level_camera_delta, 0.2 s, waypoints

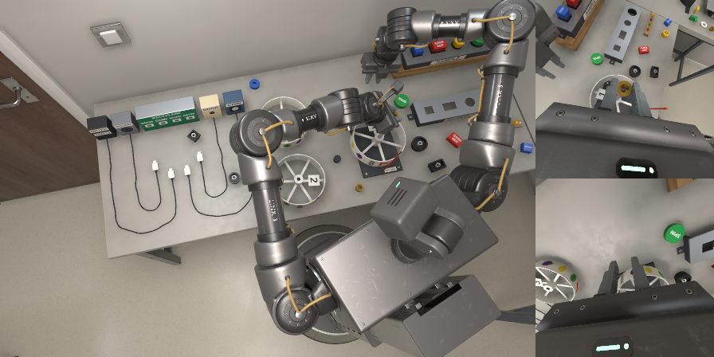R 340 1116 666, 0 100 0, 100 0 3, 24. L 368 1028 496, 66 71 26, 37 0 -93, 23. Base. Camera 1269, 0 96 28, 100 0 0

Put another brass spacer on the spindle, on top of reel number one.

R500500500500500500500 L500510500500500500478 B500500500
